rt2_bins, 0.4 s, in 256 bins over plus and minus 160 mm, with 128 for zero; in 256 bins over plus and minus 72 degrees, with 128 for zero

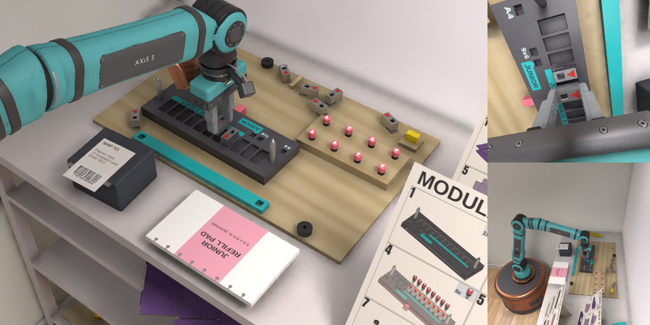R 772 -112 894, 0 0 -100, -100 10 0, 34. Camera -62 -721 1820, 59 39 -71, 55 -84 -1

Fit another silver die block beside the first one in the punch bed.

0 128 128 116 128 128 128 194
